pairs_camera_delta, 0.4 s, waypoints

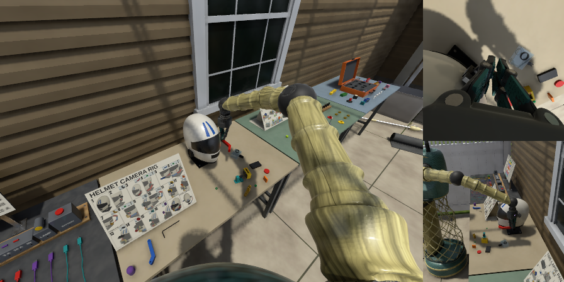R 84 -37 1129, 0 76 65, 92 26 -30, 7. Base. Head -15 40. Camera 1683, 0 -77 -64

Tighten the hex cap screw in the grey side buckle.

position x=+8 y=+6 z=-7 rotation rx=-0.1 ry=+37.3 rz=+31.0 grip=-7 | base forward=+0 left=+0 turn_left=+0.0
